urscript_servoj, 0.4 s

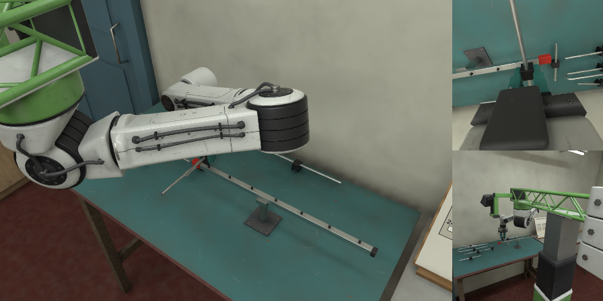R joints 56 96 -109 139 80 -73 -96, 701 13 958, 0 0 -100, 1 100 0, 25. Torso joints 454. Base. Camera 124 -540 1656, 58 49 -65, 60 -80 -5
servoj([0.9809, 1.6797, -1.8957, 2.4340, 1.3891, -1.2749, -1.6727])
rq_move(186)
set_torso([0.454])
set_base([0.000, 0.000, 0.0000])

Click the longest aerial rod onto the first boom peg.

servoj([0.9797, 1.6609, -1.9232, 2.4274, 1.3566, -1.2707, -1.6708])
rq_move(252)
set_base([0.000, 0.000, -0.0001])
